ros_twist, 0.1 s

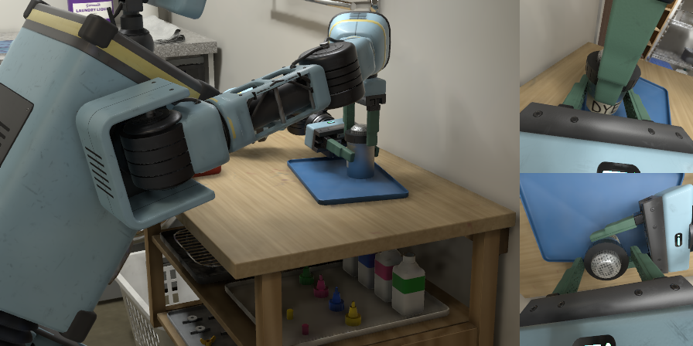R 631 -1 90, 0 0 -100, 8 100 0, 77. L 632 -3 52, 7 -98 -20, -100 -7 1, 55. Base. Camera -386 -1380 543, 47 83 -30, 87 -50 -2

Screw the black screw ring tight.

right_twist: {linear: {x: 0.000, y: 0.005, z: 0.000}, angular: {x: -0.01, y: -0.01, z: 1.97}}
right_gripper: {position: 0.077}
left_twist: {linear: {x: 0.000, y: 0.000, z: 0.000}, angular: {x: 0.00, y: 0.00, z: 0.00}}
left_gripper: {position: 0.045}
cmd_vel: {linear: {x: 0.000, y: 0.000}, angular: {z: 0.00}}
